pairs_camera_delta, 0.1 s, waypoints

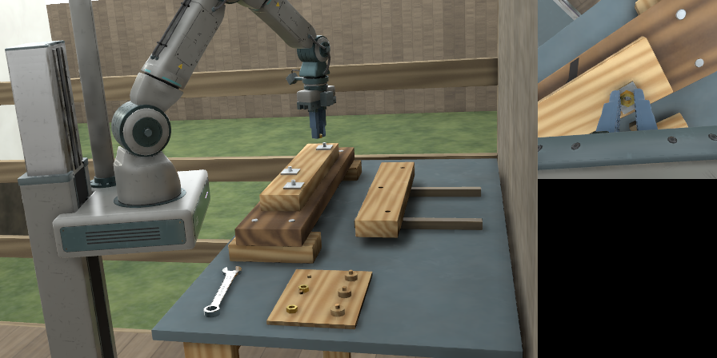R 134 -124 1906, 8 96 27, 66 -25 71, 16. Base. Camera 553, -8 -96 -27

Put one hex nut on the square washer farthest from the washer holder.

position x=+6 y=+4 z=-4 rotation rx=+0.0 ry=+0.6 rz=+0.1 grip=-16 | base forward=+0 left=+0 turn_left=+0.0
